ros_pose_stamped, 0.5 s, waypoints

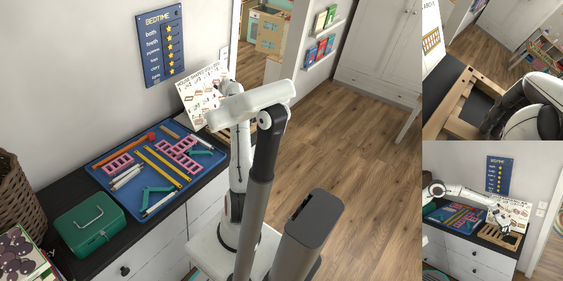R 515 -630 60, -6 -1 -100, -16 -99 2, 3, tips 20 54 177, 34 76 178, 9 82 179, -14 60 80, -31 60 72. Base. Camera -239 529 1086, 48 -57 -67, -75 -66 2
pose: {position: {x: 0.5152, y: -0.6301, z: 0.0605}, orientation: {x: 0.996, y: -0.078, z: -0.029, w: 0.009}}
gripper: {position: 0.0030}
thumb: {thumb_x: 0.0202, thumb_y: 0.0543, thumb_z: 0.1766}
index: {index_x: 0.0336, index_y: 0.0755, index_z: 0.1776}
middle: {middle_x: 0.0095, middle_y: 0.0817, middle_z: 0.1785}
ring: {ring_x: -0.0141, ring_y: 0.0602, ring_z: 0.0796}
little: {little_x: -0.0313, little_y: 0.0596, little_z: 0.0724}
base: {forward: 0.0000, left: 0.0000, turn_left: 0.000}

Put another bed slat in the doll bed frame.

pose: {position: {x: 0.5152, y: -0.6301, z: 0.0545}, orientation: {x: 0.997, y: -0.079, z: -0.002, w: 0.008}}
gripper: {position: 0.0002}
thumb: {thumb_x: 0.0218, thumb_y: 0.0638, thumb_z: 0.1741}
index: {index_x: 0.0329, index_y: 0.0724, index_z: 0.1765}
middle: {middle_x: 0.0090, middle_y: 0.0771, middle_z: 0.1765}
ring: {ring_x: -0.0143, ring_y: 0.0605, ring_z: 0.0792}
little: {little_x: -0.0308, little_y: 0.0596, little_z: 0.0725}
base: {forward: -0.0001, left: -0.0001, turn_left: 0.000}
